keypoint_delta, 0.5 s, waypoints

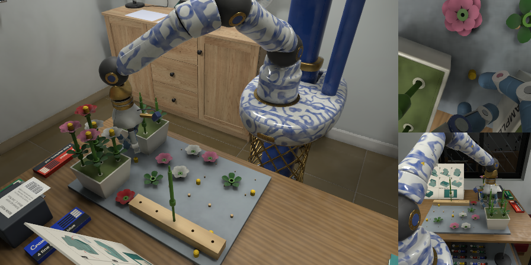R -201 564 700, 7 100 7, -67 10 -74, 42, tips 0 34 130, 23 14 146, -23 13 146. Base. Camera 1426, 0 60 80, 100 1 0

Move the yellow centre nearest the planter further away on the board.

R500550500502500503496500496t500499501i500500500m500500500
